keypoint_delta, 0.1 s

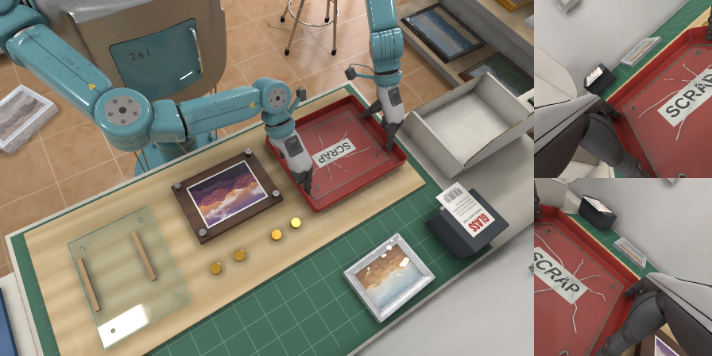R 116 735 382, 4 100 3, 51 0 -86, 70, tips 15 -12 123, 16 102 125, 6 43 75. L 341 736 517, -4 100 -2, -52 0 86, 71, tips 15 12 123, 16 -104 124, 6 -44 74. Base. Camera 768, 6 89 45, 100 -6 0

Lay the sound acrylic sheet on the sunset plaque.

R497471498505500498501500506t500500500i500503499m500500500 L502471502500500493495500501t500499500i500499500m500500500 B500500500
